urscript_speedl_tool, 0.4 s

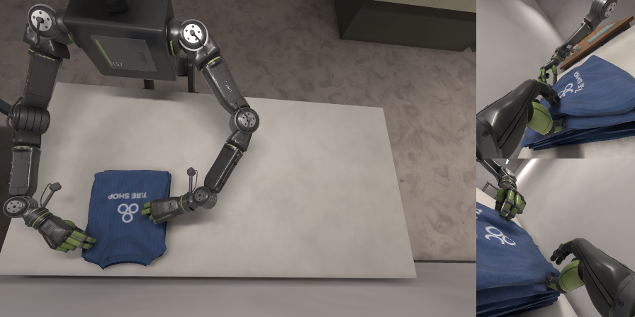R -433 860 -30, 56 75 -36, 63 -67 -40, 33, tips 15 23 125, 24 70 126, 6 71 126, -9 40 66, -22 39 59. L -222 858 70, -48 87 -12, 85 50 20, 36, tips 15 -21 124, 24 -72 125, 6 -72 125, -10 -40 66, -21 -39 60. Base. Camera 1740, 9 95 31, 100 -10 0

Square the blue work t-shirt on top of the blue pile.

speedl(in_tool([0.000, 0.000, 0.000, 0.00, 0.00, 0.00]), a=5) # right
rq_move(214) # right
set_thumb([0.000, 0.013, 0.000]) # right
set_index([0.000, -0.018, 0.000]) # right
set_middle([0.000, -0.017, 0.000]) # right
set_ring([0.000, 0.000, 0.000]) # right
set_little([0.000, 0.000, 0.000]) # right
speedl(in_tool([-0.001, -0.002, -0.001, 0.02, 0.00, 0.00]), a=5) # left
rq_move(190) # left
set_thumb([0.000, -0.006, 0.000]) # left
set_index([0.000, 0.010, 0.000]) # left
set_middle([0.000, 0.014, 0.000]) # left
set_ring([0.000, 0.000, 0.000]) # left
set_little([0.000, 0.000, 0.000]) # left
set_base([0.000, 0.000, 0.000])
